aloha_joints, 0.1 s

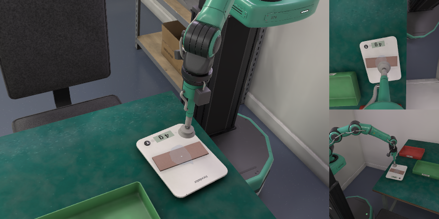R joints 56 47 18 60 0 53 -56, 375 -461 96, 1 -2 -100, 0 100 -2, 40. Torso joints 692. Camera 915 -857 753, -65 39 -66, 46 89 7
[0.972, 0.825, 0.318, 1.048, 0.000, 0.929, -0.970, 1.00, 0.692]

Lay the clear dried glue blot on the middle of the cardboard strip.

[0.972, 0.751, 0.321, 1.099, 0.000, 0.955, -0.970, 1.00, 0.691]
